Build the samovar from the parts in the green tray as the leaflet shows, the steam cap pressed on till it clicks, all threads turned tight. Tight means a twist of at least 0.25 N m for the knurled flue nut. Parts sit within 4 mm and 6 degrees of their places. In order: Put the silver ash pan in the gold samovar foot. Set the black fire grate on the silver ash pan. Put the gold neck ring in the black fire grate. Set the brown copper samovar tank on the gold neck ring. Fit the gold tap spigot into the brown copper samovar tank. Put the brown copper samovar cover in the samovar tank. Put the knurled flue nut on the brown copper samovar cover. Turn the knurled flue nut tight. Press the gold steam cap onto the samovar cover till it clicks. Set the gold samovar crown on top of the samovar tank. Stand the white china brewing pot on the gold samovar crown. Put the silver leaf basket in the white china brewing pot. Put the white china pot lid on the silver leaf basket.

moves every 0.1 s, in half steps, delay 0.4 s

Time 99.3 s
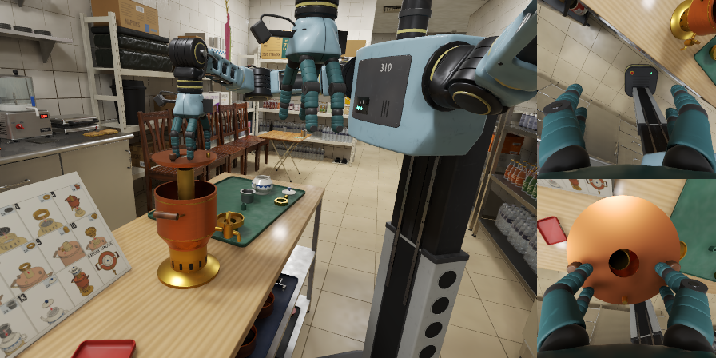C518 R453541425501600501515499599082t518448632i519546633m481557631r481444631e491501490 L515511360500600500475500597112t519566631i519434631m481434631r481566631e567470306

hold
R502498502500500500500
hold
hold
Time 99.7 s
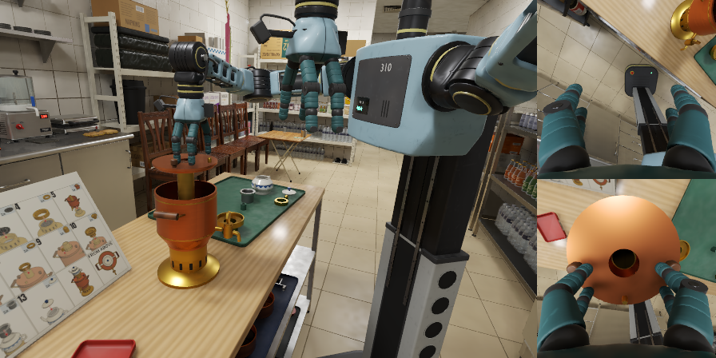C518 R454543423501600502513498599082t518448632i519546633m481557631r481444631e491502488 L515511360500600500475500597112t519566631i519434631m481434631r481566631e567470306

R502502500500502500500
R500508500500504500500
R500518500
R502528500
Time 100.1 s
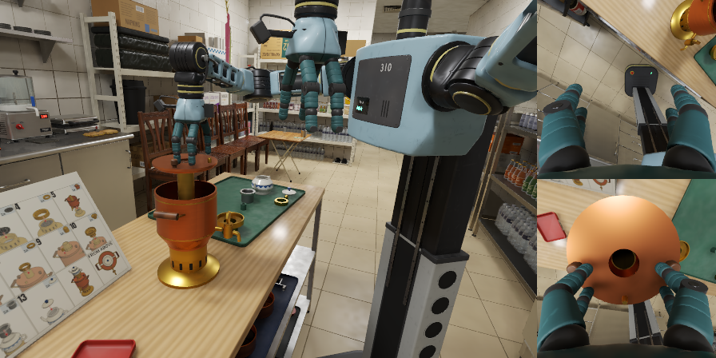C518 R454543423501600502513498599082t518448632i519546633m481557631r481444631e491502488 L515511360500600500475500597112t519566631i519434631m481434631r481566631e567470306

R502538500t500464484
R504548501
R502554502
R504554503
